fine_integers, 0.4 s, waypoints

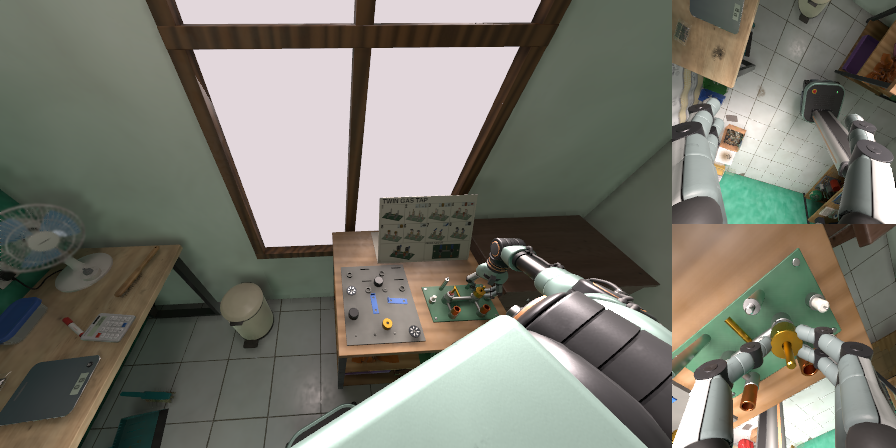R 256 -701 82, -9 -5 -100, -82 -57 10, 23, tips 0 -20 145, 12 20 146, -12 21 146. L 389 452 521, 1 -1 -100, 0 -100 1, 126, tips 0 75 145, 12 -74 147, -12 -74 147. Base. Head -26 46. Camera 125 -36 862, 63 -30 -72, -43 -90 0
25554,-70135,8236,27118,-14180,-840,2306,0,-1979,14465,1152,1981,14646,-1152,2092,14603,38884,45164,52140,31343,-3,208,12610,0,7515,14544,1152,-7408,14653,-1152,-7408,14653,0,0,0,-4490,8008

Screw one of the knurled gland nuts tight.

25637,-70323,8349,23624,-19513,-1001,804,0,869,12933,1151,-424,13649,-1151,-295,13608,38879,45172,52136,31338,-2,223,12610,0,7515,14544,1152,-7408,14653,-1151,-7408,14653,-10,-15,-1,-4484,8008
